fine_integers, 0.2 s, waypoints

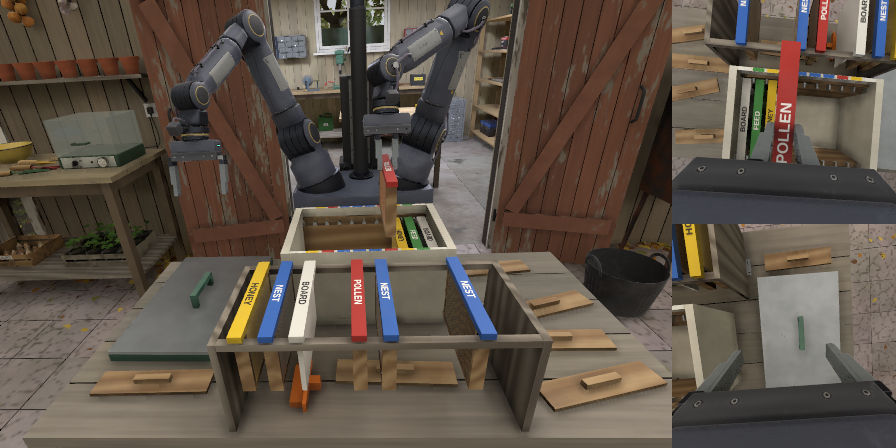R 406 -409 343, 26 0 -97, 0 -100 0, 110. L 376 57 379, 34 0 -94, 0 -100 0, 25. Base. Camera 1251 -23 639, -90 -6 -43, -4 100 -5
40552,-40936,34282,-31098,-25,-4131,11000,37575,5673,37904,-30895,-38,-5461,2458,0,0,0

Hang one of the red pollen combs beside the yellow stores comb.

40563,-40933,34276,-31094,-24,-4137,11000,37305,5516,37846,-30915,-27,-5439,0,-8,6,0
